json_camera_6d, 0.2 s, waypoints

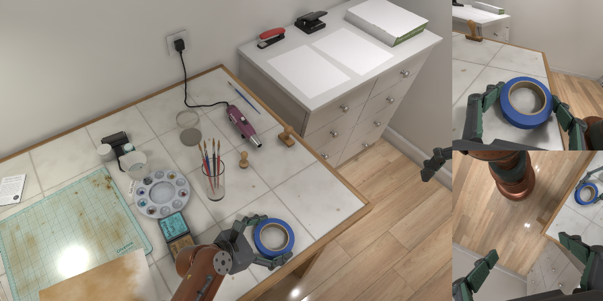R 491 68 638, 2 60 80, -98 -15 13, 138. L 136 243 862, 77 -4 63, 48 70 -54, 110. Camera 1617, -2 -60 -80
{"right": {"position": [0.491, 0.068, 0.638], "rotation": [-0.199, 0.784, -0.588, -0.980, -0.148, 0.135], "gripper": 0.138}, "left": {"position": [0.136, 0.243, 0.862], "rotation": [0.419, -0.717, -0.557, 0.478, 0.696, -0.536], "gripper": 0.110}}

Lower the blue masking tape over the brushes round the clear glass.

{"right": {"position": [0.491, 0.068, 0.638], "rotation": [-0.199, 0.784, -0.587, -0.980, -0.148, 0.134], "gripper": 0.138}, "left": {"position": [0.136, 0.243, 0.861], "rotation": [0.418, -0.717, -0.557, 0.478, 0.695, -0.537], "gripper": 0.100}}
